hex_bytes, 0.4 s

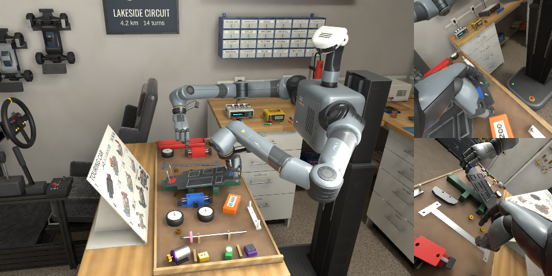R -102 616 1304, -1 100 0, 14 0 -99, 13, tips 16 26 123, 25 68 124, 6 43 75, -13 40 67. L 123 637 1055, 19 98 -5, -14 -3 -99, 63, tips 17 -6 123, 27 -87 124, 6 -84 124, -16 -88 121. Base. Camera 737, 0 41 91, 100 -1 0

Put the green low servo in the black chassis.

96C5F6749800800800DBB8008008008008008008008008008008008007A15BA86B81E78A5F88188008008008008008008008008008008008008008007FE
